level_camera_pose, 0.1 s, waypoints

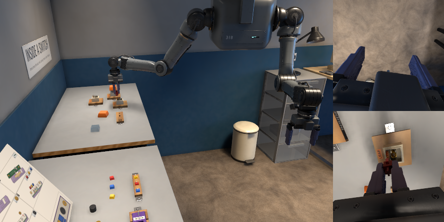R -352 538 1637, -1 100 0, 98 1 21, 17. L 575 554 951, 0 100 0, -100 0 6, 94. Base. Camera 643, -1 39 92, 100 2 0
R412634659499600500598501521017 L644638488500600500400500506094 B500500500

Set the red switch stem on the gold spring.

R415639661500600500598500521011
